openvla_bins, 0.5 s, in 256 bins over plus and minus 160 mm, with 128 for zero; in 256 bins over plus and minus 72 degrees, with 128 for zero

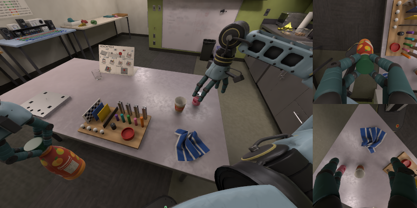R 234 -52 493, 0 71 70, -90 30 -31, 112, tips 19 -66 131, 19 66 131, -19 66 131, -19 -66 131. L -308 107 287, 0 71 70, 28 -67 69, 16, tips 19 16 130, 19 -16 130, -19 -13 130, -19 12 130. Base. Camera 1425, 0 -71 -71

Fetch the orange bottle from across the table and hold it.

128 128 128 128 128 128 255 128 128 128 128 128 128 128 128 128 128 128 128 128 128 128 128 128 128 1 128 128 128 128 128 128 128 128 128 128 128 128 137 140 127
